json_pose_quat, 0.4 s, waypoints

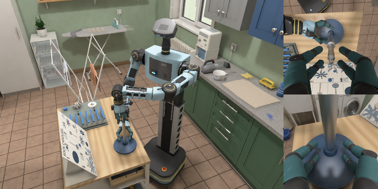R 517 -12 44, 65 58 -49, 67 -74 0, 55, tips 19 -36 131, 19 36 131, -19 37 131, -19 -37 131. L 547 -10 260, 0 0 -100, 53 85 0, 35, tips 18 25 131, 19 -25 131, -19 -25 131, -19 25 131. Base. Camera 1239 735 1155, -64 -52 -57, -63 78 -1
{"right": {"position": [0.517, -0.012, 0.044], "rotation": [0.182, -0.806, -0.309, -0.471], "gripper": 0.055, "thumb": [0.019, -0.036, 0.131], "index": [0.019, 0.036, 0.131], "middle": [-0.019, 0.037, 0.131], "ring": [-0.019, -0.037, 0.131]}, "left": {"position": [0.547, -0.010, 0.260], "rotation": [0.001, -0.278, -0.960, 0.001], "gripper": 0.035, "thumb": [0.018, 0.025, 0.131], "index": [0.019, -0.025, 0.131], "middle": [-0.019, -0.025, 0.131], "ring": [-0.019, 0.025, 0.131]}, "base": [0.000, 0.000, 0.000]}

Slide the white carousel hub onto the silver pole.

{"right": {"position": [0.517, -0.012, 0.039], "rotation": [0.181, -0.808, -0.309, -0.468], "gripper": 0.056, "index": [0.019, 0.037, 0.131], "middle": [-0.019, 0.027, 0.130], "ring": [-0.019, -0.029, 0.131]}, "left": {"position": [0.547, -0.008, 0.334], "rotation": [0.002, -0.278, -0.961, 0.001], "gripper": 0.034, "middle": [-0.019, -0.024, 0.131]}}
